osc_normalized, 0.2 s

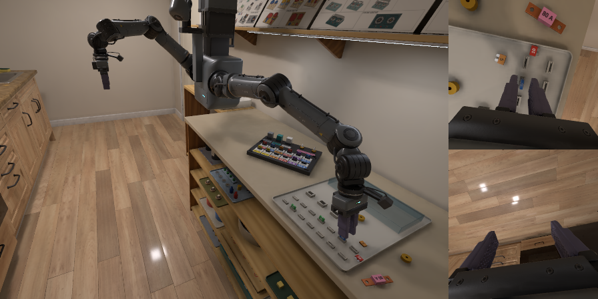R 566 -113 279, 0 0 -100, 0 100 0, 94. L -51 951 49, -2 24 -97, 100 5 0, 22. Base. Camera 510 1234 572, -38 -79 -47, -91 41 5

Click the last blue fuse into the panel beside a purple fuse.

[0.000, 0.000, 0.000, 0.000, 0.000, 0.000, -1.00, -0.004, 0.003, -0.071, -0.002, -0.001, 0.020, 0.53, 0.000, 0.000, 0.000]
